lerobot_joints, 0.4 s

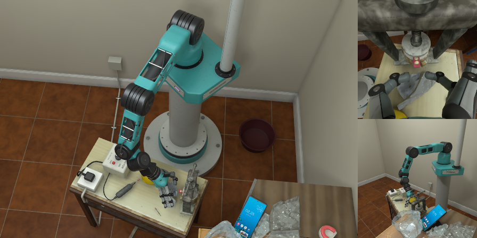R joints -22 85 77 -46 19 0, 387 379 652, -36 59 -72, 81 59 7, 25, tips 0 -20 107, 19 86 108, 0 19 109, -19 86 109. Camera 840 884 2391, -34 -38 -86, -77 64 2
{"j1.pos": -22.4, "j2.pos": 85.2, "j3.pos": 77.3, "j4.pos": -46.1, "j5.pos": 18.9, "j6.pos": 0.0, "grip.pos": 23, "thumb_x.pos": 0.0, "thumb_y.pos": -20.2, "thumb_z.pos": 107.4, "index_x.pos": 19.3, "index_y.pos": 86.2, "index_z.pos": 108.4, "middle_x.pos": 0.0, "middle_y.pos": 19.2, "middle_z.pos": 109.0, "ring_x.pos": -19.3, "ring_y.pos": 85.9, "ring_z.pos": 108.7}

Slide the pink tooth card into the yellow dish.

{"j1.pos": -23.9, "j2.pos": 86.4, "j3.pos": 76.6, "j4.pos": -45.8, "j5.pos": 17.6, "j6.pos": 0.7, "grip.pos": 23, "thumb_x.pos": 0.0, "thumb_y.pos": -20.1, "thumb_z.pos": 107.4, "index_x.pos": 19.3, "index_y.pos": 86.2, "index_z.pos": 108.4, "middle_x.pos": 0.0, "middle_y.pos": 19.7, "middle_z.pos": 108.4, "ring_x.pos": -19.3, "ring_y.pos": 85.9, "ring_z.pos": 108.6}
